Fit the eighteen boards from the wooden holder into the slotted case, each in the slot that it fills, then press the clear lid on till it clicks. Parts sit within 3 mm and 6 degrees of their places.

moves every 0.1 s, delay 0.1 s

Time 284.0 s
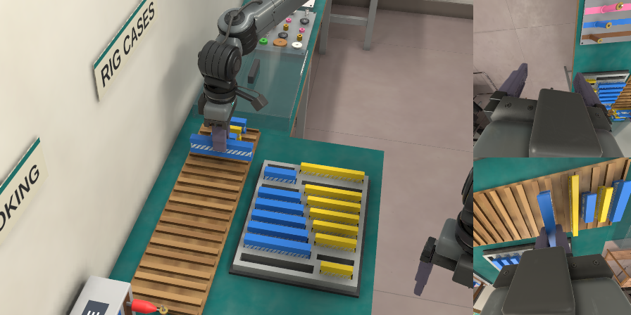C541 R499721507500600500523500597017e560632562 L583687382500600500412500548094e634643456

R518500455
R518500455
R518500455
R517500455
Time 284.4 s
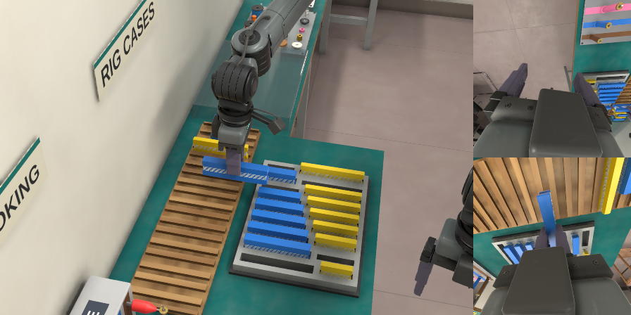C541 R507721487500600500523500597017e549636560 L583687382500600500412500548094e634643456

R517500454
R517499454
R518499455
R518500455
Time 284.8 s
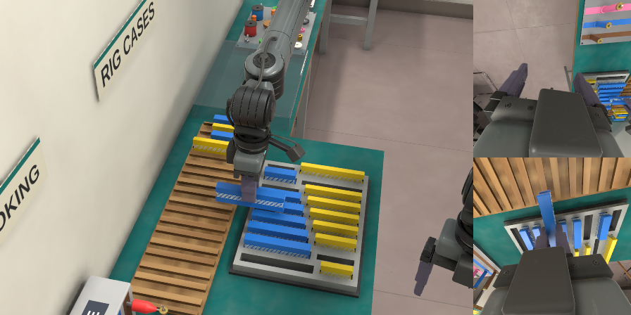C541 R514721467500600500523500597017e539641549 L583687382500600500412500548094e634643456

R518500455
R517500455
R515504461
R512510469
